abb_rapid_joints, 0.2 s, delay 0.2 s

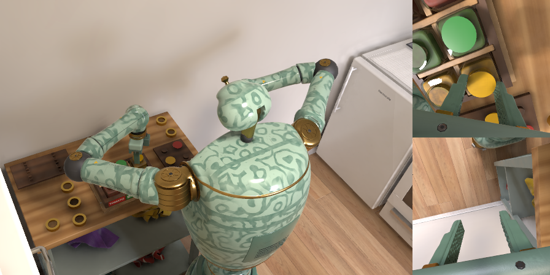R joints 122 56 -125 131 -112 83 -133, 363 -238 992, 1 1 -100, 0 100 1, 53. L joints 82 43 -84 111 113 -108 -22, 439 176 954, 0 -1 -100, 83 -56 1, 39. Torso joints 347. Base. Camera -609 646 2238, 56 -42 -71, -51 -85 10
T_ROB_R: MoveAbsJ [121.5,56.0,-124.8,131.1,-112.3,83.1,-133.4], vmax, fine, tool0;
T_ROB_R: g_MoveTo 52.6;
T_ROB_L: MoveAbsJ [82.2,43.1,-84.4,111.0,113.5,-108.0,-22.2], vmax, fine, tool0;
T_ROB_L: g_MoveTo 39.1;
Set_torso [347.4];
Set_base [0.0,0.0,0.0];

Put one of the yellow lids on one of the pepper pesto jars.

T_ROB_L: MoveAbsJ [82.3,43.2,-84.5,111.1,113.5,-108.0,-22.1], vmax, fine, tool0;
T_ROB_L: g_MoveTo 50.1;
Set_base [0.1,0.1,0.0];
